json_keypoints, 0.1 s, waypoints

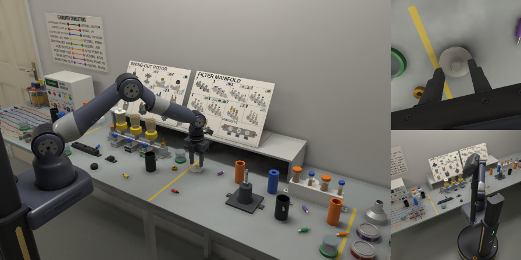R 552 -352 42, 0 1 -100, -1 -100 -1, 40. Base. Camera -588 -1071 853, 76 48 -43, 53 -85 -1
{"arm": {"points": [552.5, -352.5, 161.9, 552.6, -321.5, 42.1, 552.0, -382.0, 41.7]}, "base": [0.0, 0.0, 0.000]}

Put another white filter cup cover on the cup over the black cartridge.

{"arm": {"points": [552.5, -351.1, 147.3, 552.8, -321.4, 27.2, 552.1, -381.8, 27.5]}, "base": [0.0, -0.5, 0.000]}
